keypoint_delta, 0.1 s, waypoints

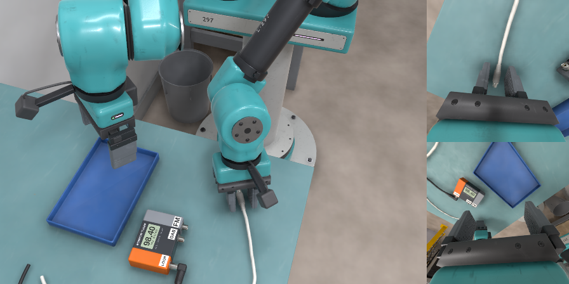R -165 521 407, -9 99 -6, -57 0 82, 94. L 53 698 394, 5 97 -25, -98 0 -19, 30. Camera 716, 0 80 60, 100 0 0

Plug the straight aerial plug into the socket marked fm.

R500501500 L501500501528500505469499493
